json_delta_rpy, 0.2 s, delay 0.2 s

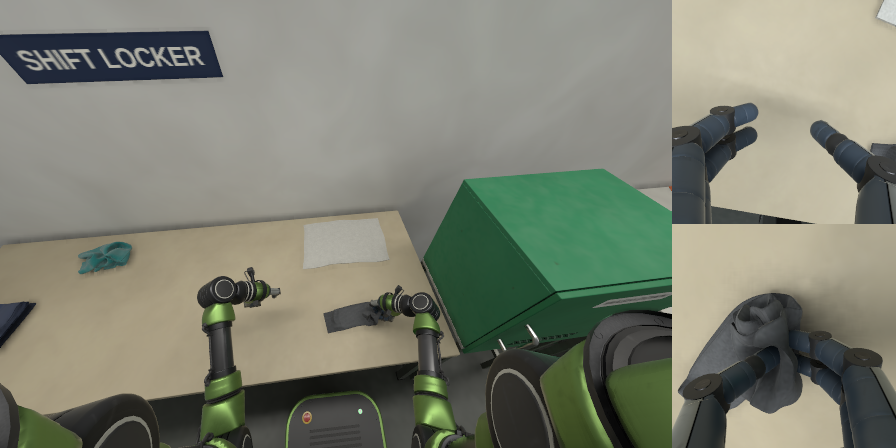R 428 -204 834, 14 21 -97, -54 -80 -25, 2, tips 0 -9 142, 12 10 145, -12 11 145. L 472 219 952, 26 1 -97, 20 -98 5, 45, tips 0 32 146, 12 -30 147, -12 -31 147. Base. Head -5 48. Camera 111 -7 1732, 67 -6 -74, -9 -100 0

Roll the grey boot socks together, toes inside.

{"right": {"position": {"x": 0.7, "y": 2.1, "z": 4.8}, "rotation": {"roll": -5.0, "pitch": 2.9, "yaw": 0.4}, "grip": 0.00}}
